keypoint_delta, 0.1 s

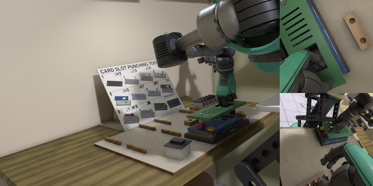R 379 167 1371, 1 100 0, -10 0 -100, 30, tips 15 25 124, 24 69 125, 6 69 125, -10 41 66, -21 39 60. L 348 273 1098, 41 75 52, 44 -66 61, 13, tips 16 -40 121, 23 -70 126, 5 -66 125, -10 -43 56, -22 -42 51. Base. Camera 1178, -2 18 98, 100 9 0

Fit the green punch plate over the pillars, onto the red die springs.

R500500500501500504500500495t500500500m500500500r500500500l500500500 L501502498490507495502490511t502488496i499509498m500512494r500500500l500500500 B500500500
